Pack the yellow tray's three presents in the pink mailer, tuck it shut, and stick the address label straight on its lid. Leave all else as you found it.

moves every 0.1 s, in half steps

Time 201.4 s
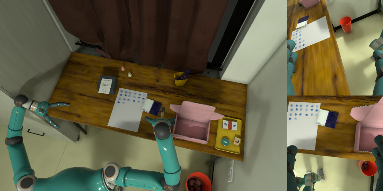C565 R508778340501586551599505491126t500425646i512574647m488574647e518783260 L363804357582554480456537418126t500575645i512426647m488426647e285825325

hold
R500496500 L500496500
R500486498e495480489 L500486500e504490501
R500474498e492462481 L500474498e508478499
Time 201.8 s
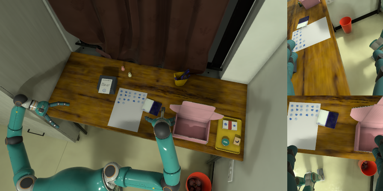C565 R508776340501586551599505491126t500425646i512574647m488574647e518781260 L363802357582554481456537418126t500575645i512426647m488426647e285824326

R500462498502500500500e494452481 L500462498502500500500e508466499
R502454498e494448487 L500454498e510458499
R502446498e495444493 L500444500e510450501
R500446498e495446495 L502444500e508448499
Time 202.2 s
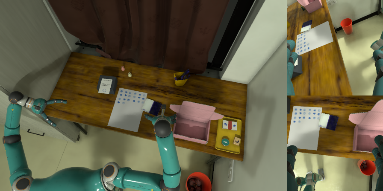C565 R508765340501585552599505491126t500425646i512574647m488574647e517770257 L363791357582554481456538418126t500575645i512426647m488426647e287815325

R498456500e499454494 L502456500e505454495
R500456500e501454492 L500458498e505456493
R500454498502500500500e501452490 L500454498e505452493
R500454498e501452490 L500452498502500502500e505448493
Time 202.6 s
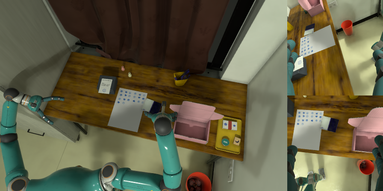C565 R508755339501585553599505491126t500425646i512574647m488574647e516759256 L363781357582554481456538418126t500575645i512426647m488426647e289804324

R500460498e501454490 L500458500e505452491
R502458498e503454492 L500458500e505452489
R502458498e503452490 L500458498e504452487
R500458500e503450490 L500456498e504450485
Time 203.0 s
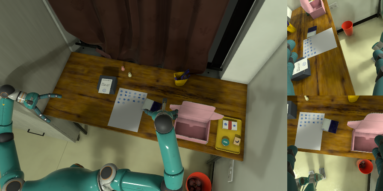C565 R508746339501585553599505491126t500425646i512574647m488574647e517748254 L363771356582555481456538419126t500575645i512426647m488426647e290794322

R500458500e505450489 L502456500e506448485
R500458500502500500500e505450489 L502458500e508448483
R500460500e507452489 L500462500e508448481
R500462500500500500500e507452493 L498464500e509448479
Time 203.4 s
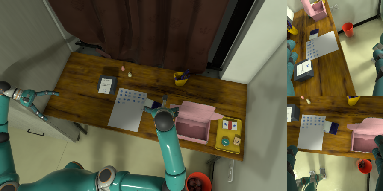C565 R508737339501585553599505491126t500425646i512574647m488574647e518738252 L363762356582555481456538419126t500575645i512426647m488426647e291782319

R500466504e507452495 L500470502e511450476
R499480508498500500500e509456495 L501484506498500500500e513458472
R497496510496500500500e506470499 L499500508e512478480
R499504508 L499508506498500498500e505496493
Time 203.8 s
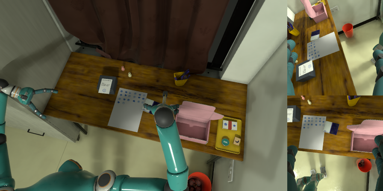C565 R508734340500586551599505491126t500425646i512574647m488574647e519729251 L363760357582554481456537418126t500575645i512426647m488426647e294773314

hold
hold
hold
hold
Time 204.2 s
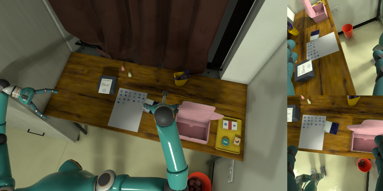C565 R508734340500586551599505491126t500425646i512574647m488574647e519729252 L363760357582554480456537418126t500575645i512426647m488426647e294774314

B500499499
B500496497
B501491493
B501487489
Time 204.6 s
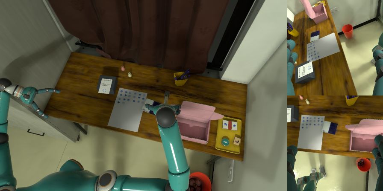C565 R511734339501586551599505490126t500425646i512574647m488574647e521729251 L367760358582554479455537419126t500575645i512426647m488426647e297774315

R504500500500500500500 B501482486
R502500500 B501478483
B501475480
B501472477
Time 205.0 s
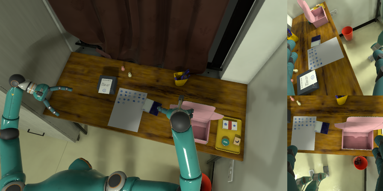C565 R526734334504586551599505484126t500425646i512574647m488574647e530729246 L383760361581554475451537421126t500575645i512426647m488426647e309774321

B502469475
B502466473
B502464472
B502463471
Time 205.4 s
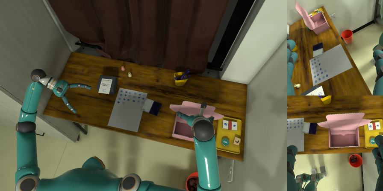C565 R548734326508586551597505476126t500425646i512574647m488574647e544729237 L408760364578554468444537426126t500575645i512426647m488426647e330774330

B501462470
B501462469
B502463470
B502464471
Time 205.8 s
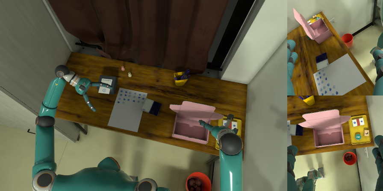C565 R571734313513586550594505467126t500425646i512574647m488574647e559729226 L435760365575554461438537431126t500575645i512426647m488426647e354774338

B502465472
B501466473
B501469475
B501472478
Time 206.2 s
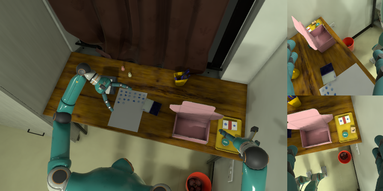C565 R591734301517586549592505460126t500425646i512574647m488574647e572729215 L459760363572554456433537436126t500575645i512426647m488426647e377774343

B502476481
B501479483
B501483486
B501488490
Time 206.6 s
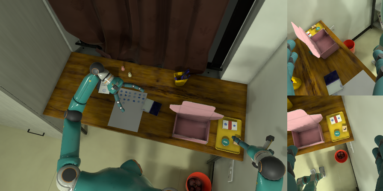C565 R602734294519586548590505456126t500425646i512574647m488574647e580729207 L473760361569554452430537439126t500575645i512426647m488426647e391774345

B501493494
B500497497
hold
hold
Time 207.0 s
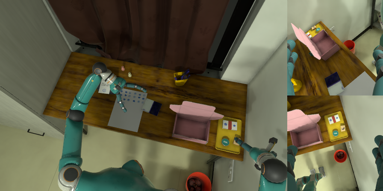C565 R603734292519586548589505455126t500425646i512574647m488574647e581729205 L474760361569554452429537440126t500575645i512426647m488426647e394774346

hold
hold
R493502521509502509500 L510506499488496499500t500499500i500501500m500501500
R483504544518504518500 L518512498474490499500
